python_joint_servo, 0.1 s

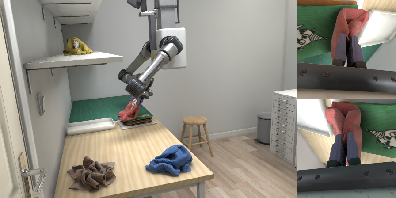R joints 44 32 -103 137 9 -100 7, 269 -81 166, 47 6 -88, -88 -10 -47, 7. L joints 53 19 -112 134 18 -109 33, 253 48 166, 47 6 -88, 88 10 47, 7. Torso joints 479. Base. Camera 601 1742 576, -24 -95 -22, -96 26 -6
right.servo_j([0.773, 0.562, -1.790, 2.399, 0.158, -1.738, 0.118])
right.gripper.move(0.007)
left.servo_j([0.916, 0.335, -1.956, 2.333, 0.316, -1.903, 0.571])
left.gripper.move(0.007)
torso.move(0.479)
base.move(0.000, 0.000, 0.000)

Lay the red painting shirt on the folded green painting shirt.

right.servo_j([0.735, 0.563, -1.837, 2.385, 0.063, -1.731, 0.137])
right.gripper.move(0.004)
left.servo_j([0.884, 0.312, -2.007, 2.310, 0.249, -1.920, 0.599])
left.gripper.move(0.005)
